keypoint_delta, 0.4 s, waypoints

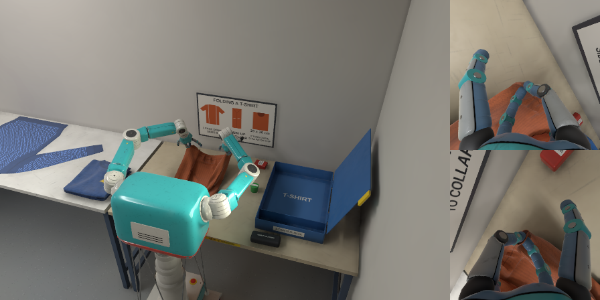R 26 1318 1839, 13 89 44, -43 45 -79, 0, tips 0 -8 121, 75 0 122, 0 2 118, -75 0 122. L -237 1318 1921, 16 90 41, 13 -44 89, 0, tips 0 6 125, 76 0 122, 0 -5 123, -75 0 122. Base. Camera 1456, 0 58 82, 100 1 0

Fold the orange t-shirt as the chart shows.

R502506504506490513509493514t500510493i500500500m500490494r500500500 L501506504502490516500493518t500469473i500500500m500537464r499500500
